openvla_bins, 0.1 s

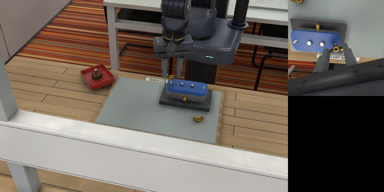R 86 -71 1051, 0 79 62, -99 9 -11, 33. Camera 1544, 0 -78 -62

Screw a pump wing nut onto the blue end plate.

128 128 128 128 128 128 45
